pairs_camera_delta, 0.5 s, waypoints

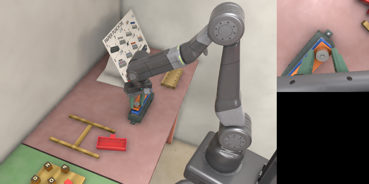R -8 53 1188, -7 76 65, -91 22 -36, 36. Base. Camera 908, 7 -76 -65

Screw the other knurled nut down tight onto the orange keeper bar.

position x=+0 y=+0 z=-1 rotation rx=+0.0 ry=+0.2 rz=+0.1 grip=-36 | base forward=+0 left=+0 turn_left=+0.0
